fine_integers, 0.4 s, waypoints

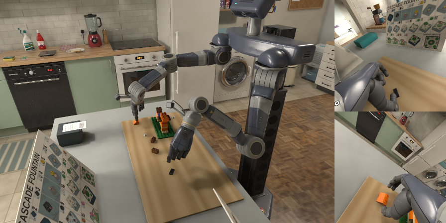R 611 -180 56, 0 0 -100, -9 -100 0, 55, tips 15 12 124, 24 81 126, 6 82 125, -10 40 66, -21 39 59. L 548 269 95, 27 -20 -94, -58 -82 1, 33, tips 16 -14 108, 16 -79 109, 7 -44 74, -10 -40 66, -22 -39 60. Base. Camera 767 972 699, -25 -84 -47, -95 30 -3
61139,-18017,5649,31377,-1472,27,5455,1465,1189,12437,2389,8118,12575,602,8169,12503,-990,4014,6594,-2114,3909,5927,54837,26915,9537,28517,-9025,4898,3271,1576,-1404,10799,1559,-7948,10883,654,-4403,7390,-972,-3984,6570,-2156,-3880,5995,0,0,0

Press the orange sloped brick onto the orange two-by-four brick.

61070,-18032,3772,31379,-1291,1,4176,1471,1840,12440,2389,7296,12579,601,7442,12505,-995,4011,6603,-2115,3890,5841,54833,26927,9536,28513,-9024,4900,3250,1523,-1372,10798,1498,-7964,10903,655,-4404,7400,-976,-3978,6562,-2136,-3874,5998,-2,6,-1
